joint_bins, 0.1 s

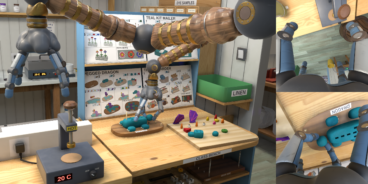R joints 47 84 -121 84 90 -56 41, 710 -324 927, -1 7 -100, 100 -4 -1, 34, tips 0 -28 178, 137 0 165, 0 26 179, -137 0 164. L joints -24 75 70 98 -77 -111 20, 676 449 1256, 0 0 -100, 0 -100 0, 195, tips 0 110 179, 110 0 179, 0 -110 179, -110 0 179. Torso joints 522. Base. Camera -66 1056 1490, 51 -82 -26, -84 -54 4

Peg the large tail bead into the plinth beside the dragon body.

128 127 129 127 127 127 128 25 128 128 128 128 128 128 128 128 128 128 128 128 128 128 128 128 128 128 128 255 128 128 128 128 128 128 128 128 128 128 128 128 129 128 128 128
